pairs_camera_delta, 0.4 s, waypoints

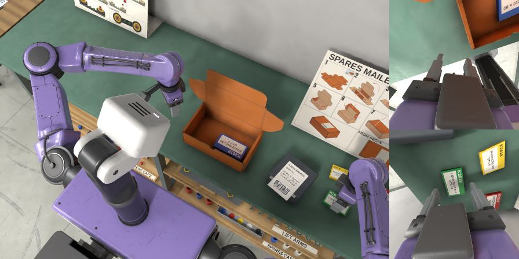R 465 217 1098, 3 49 87, 62 -69 37, 72. L -75 -78 1159, 0 47 88, 41 81 -43, 50. Base. Camera 1131, -3 -49 -87

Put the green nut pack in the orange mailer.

R: position x=+0 y=+19 z=+35 rotation rx=+0.1 ry=+0.0 rz=-0.1 | L: position x=+0 y=+0 z=+0
